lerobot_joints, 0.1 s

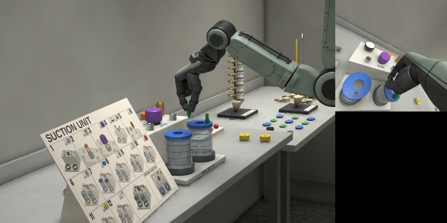R joints -1 -4 125 -20 -86 27, 526 -45 206, 4 -3 -100, 86 -51 5, 0, tips 19 44 148, 22 68 150, 8 54 76, -14 52 68. Torso joints 779. Base. Camera -27 1564 568, 35 -91 -22, -93 -35 -4
{"j1.pos": -1.3, "j2.pos": -3.9, "j3.pos": 125.1, "j4.pos": -20.0, "j5.pos": -86.4, "j6.pos": 27.2, "grip.pos": 0, "thumb_x.pos": 19.3, "thumb_y.pos": 44.1, "thumb_z.pos": 147.9, "index_x.pos": 21.7, "index_y.pos": 68.0, "index_z.pos": 149.9, "middle_x.pos": 8.0, "middle_y.pos": 54.2, "middle_z.pos": 76.1, "ring_x.pos": -13.8, "ring_y.pos": 51.9, "ring_z.pos": 67.8, "t1.pos": 778.8, "forward.pos": 0.0, "left.pos": 0.0, "turn_left.pos": 0.0}

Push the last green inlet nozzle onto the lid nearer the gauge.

{"j1.pos": -10.4, "j2.pos": -5.0, "j3.pos": 125.8, "j4.pos": -24.4, "j5.pos": -88.8, "j6.pos": 34.5, "grip.pos": 0, "thumb_x.pos": 21.9, "thumb_y.pos": 57.1, "thumb_z.pos": 143.2, "index_x.pos": 23.6, "index_y.pos": 55.3, "index_z.pos": 145.3, "middle_x.pos": 8.0, "middle_y.pos": 54.3, "middle_z.pos": 76.2, "ring_x.pos": -13.8, "ring_y.pos": 52.0, "ring_z.pos": 67.8, "t1.pos": 778.8, "forward.pos": 0.1, "left.pos": 0.0, "turn_left.pos": 0.0}
